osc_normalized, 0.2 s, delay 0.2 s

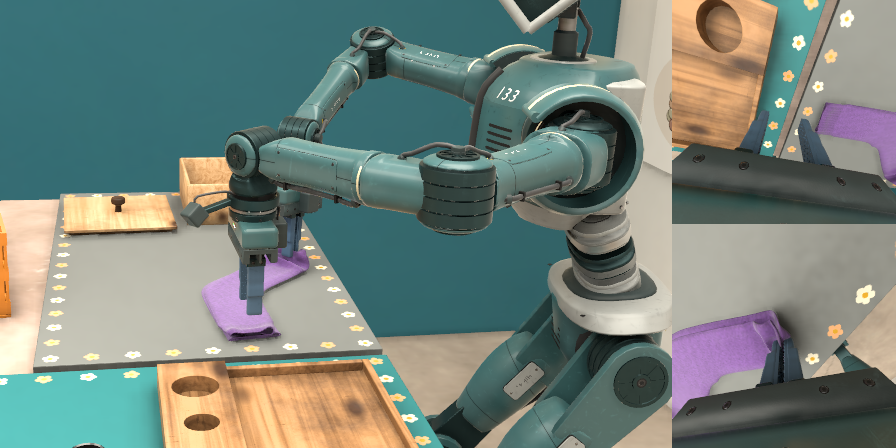R 449 -149 829, 4 6 -100, -60 -80 -7, 4. L 491 277 901, 1 -4 -100, 26 -96 4, 41. Base. Camera 411 1560 1412, -2 -95 -30, -100 1 4

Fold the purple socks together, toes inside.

[0.111, 0.135, 0.144, -0.018, 0.004, 0.133, 1.00, 0.000, 0.000, 0.000, 0.000, 0.000, 0.000, 0.25, 0.000, 0.000, 0.000]
